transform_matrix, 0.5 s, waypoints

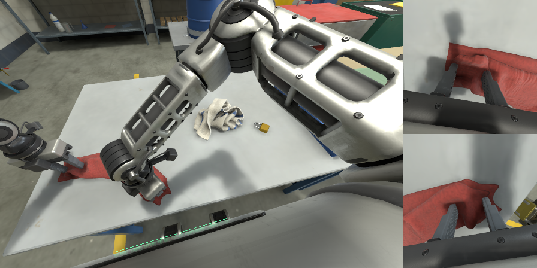R 257 99 18, 4 3 -100, -83 -56 -5, 44. L 392 370 17, 0 -5 -100, 3 -100 5, 43. Base. Head -14 54. Camera 111 -18 454, 57 -14 -81, -24 -97 0
right matrix: 0.563 -0.825 0.038 0.257 -0.826 -0.563 0.026 0.099 0.000 -0.046 -0.999 0.018; gripper: 0.044
left matrix: 1.000 0.027 0.004 0.392 0.027 -0.998 -0.049 0.370 0.002 0.050 -0.999 0.017; gripper: 0.043
base: 0.000 0.000 0.000
head: -0.245 0.942

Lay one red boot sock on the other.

right matrix: 0.566 -0.822 0.066 0.249 -0.825 -0.564 0.051 0.094 -0.005 -0.083 -0.997 0.018; gripper: 0.046
left matrix: 1.000 0.027 0.006 0.391 0.028 -0.996 -0.084 0.381 0.004 0.084 -0.996 0.017; gripper: 0.046
